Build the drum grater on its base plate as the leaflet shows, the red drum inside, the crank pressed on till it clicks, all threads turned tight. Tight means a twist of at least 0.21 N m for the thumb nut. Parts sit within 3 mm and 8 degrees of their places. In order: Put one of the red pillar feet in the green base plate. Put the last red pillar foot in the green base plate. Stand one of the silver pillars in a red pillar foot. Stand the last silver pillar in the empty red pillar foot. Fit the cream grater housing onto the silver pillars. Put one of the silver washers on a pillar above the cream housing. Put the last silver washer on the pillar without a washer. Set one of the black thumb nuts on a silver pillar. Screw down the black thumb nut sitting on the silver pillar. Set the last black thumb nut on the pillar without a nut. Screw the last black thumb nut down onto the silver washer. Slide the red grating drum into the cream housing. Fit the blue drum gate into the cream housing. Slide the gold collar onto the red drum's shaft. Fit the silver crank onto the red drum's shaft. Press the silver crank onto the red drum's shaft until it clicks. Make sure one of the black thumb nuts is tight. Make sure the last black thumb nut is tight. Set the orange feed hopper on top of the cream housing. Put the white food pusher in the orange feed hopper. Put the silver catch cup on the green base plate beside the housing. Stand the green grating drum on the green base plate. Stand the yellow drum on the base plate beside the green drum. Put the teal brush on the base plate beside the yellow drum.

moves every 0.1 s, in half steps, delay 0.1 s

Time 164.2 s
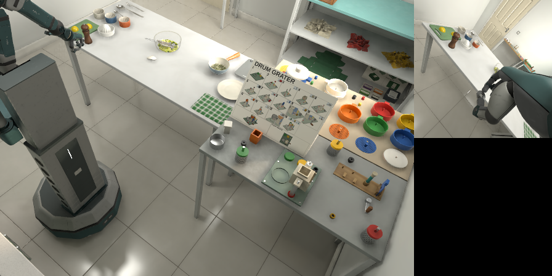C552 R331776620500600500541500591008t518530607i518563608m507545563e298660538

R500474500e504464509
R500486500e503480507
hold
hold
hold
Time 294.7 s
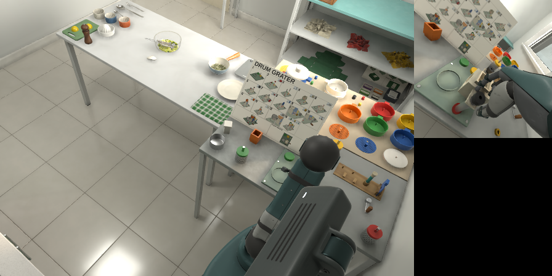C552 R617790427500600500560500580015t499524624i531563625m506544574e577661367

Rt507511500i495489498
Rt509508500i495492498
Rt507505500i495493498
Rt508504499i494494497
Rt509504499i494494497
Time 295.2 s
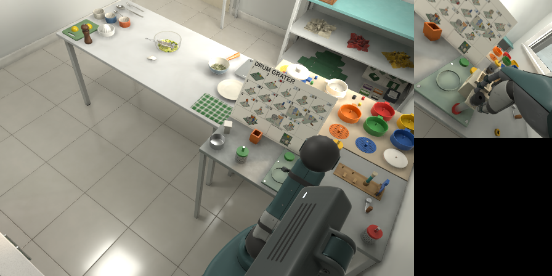C552 R617790427500600500560500580006t502530624i529559626m506544574e577661367

Rt510504498i493495497
Rt511505498i492494497
Rt511506498i492494497
Rt511507498i494493497
Rt509508498i496492498
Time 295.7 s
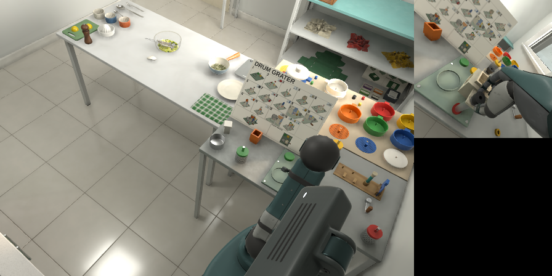C552 R617790427500600500560500580014t511525624i519563625m506544574e577661367

Rt505499500i497501500
Rt503496500i498503500
Rt502494500i499505500
Rt499496500i501504500
Rt492498500i508502500
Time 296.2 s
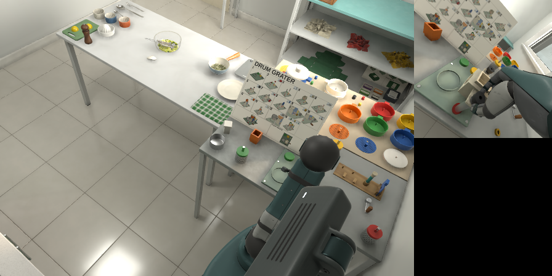C552 R617790427500600500560500580020t517520624i515567625m506544574e577661367

Rt485503500i514497500
Rt483507500i516493500
Rt489508500i510492500
Rt497509500i502491499
Rt505511500i496490498
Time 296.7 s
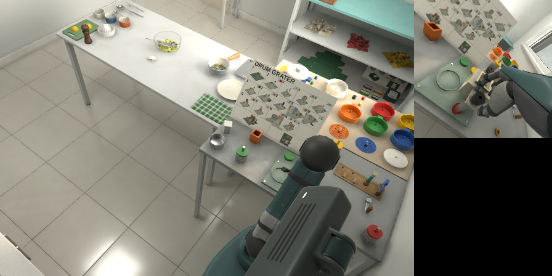C552 R617790427500600500560500580012t499525624i532562625m506544574e577661367

Rt507510499i494490497
Rt508505500i495493498
Ri495494498
Rt508504499i494494498
Rt510504499i493495498
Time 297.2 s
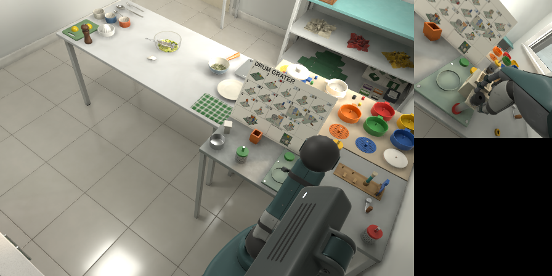C552 R617790427500600500560500580007t502529624i529559625m506544574e577661367

Rt511504498i492495497
Rt512505498i492494497
Rt511507498i493493497
Rt510508499i495492498
Rt509509498
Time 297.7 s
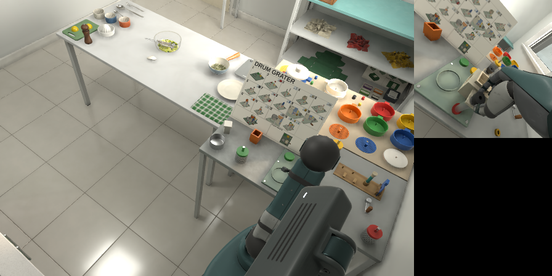C552 R617790427500600500560500580014t512524624i517563625m506544574e577661367

Rt504498500i498502500
Rt503495500i499505500
Rt501495500
Rt495497500i505503500
Rt487501500i512499500
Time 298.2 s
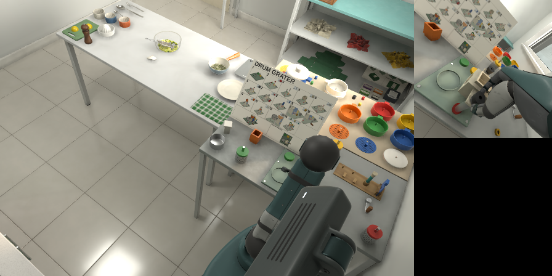C552 R617790427500600500560500580021t517520624i515568626m506544574e577661367

Rt483505500i516495500
Rt486508500i513493500
Rt494508500i505492499
Rt502510499i498490498
Rt506511499i494489497
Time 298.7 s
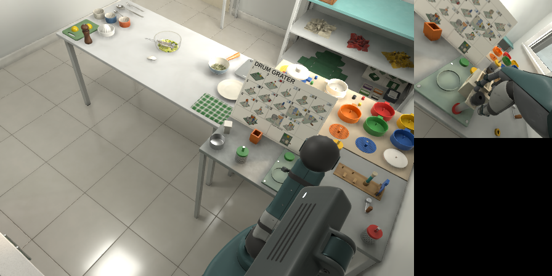C552 R617790427500600500560500580010t499527624i532560625m506544574e577661367

Rt508507500i495492498
Rt507504500i495494498
Rt508504499i495494498
Rt509504499i494495498
Rt510504499i493495498
Rt511505498i492495497
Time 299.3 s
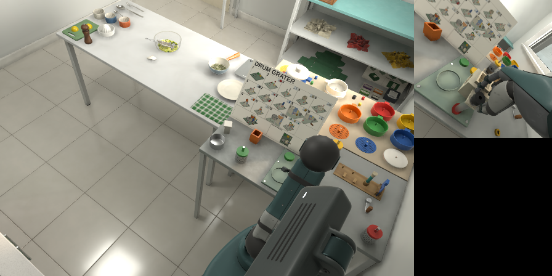C552 R617790427500600500560500580009t503528624i527560625m506544574e577661367

Rt512506498i493494497
Rt511507498i494493497
Rt510508498
Rt505499500i497501500
Rt503496500i498504500
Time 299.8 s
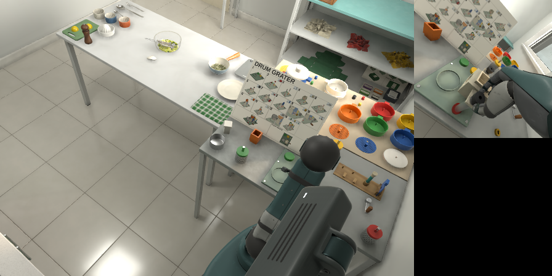C552 R617790427500600500560500580015t514524624i516563625m506544574e577661367

Rt503495500i499505500
Rt498496500i502504500
Rt490499500i509501500
Rt484504500i515496500
Rt484507500i515493500
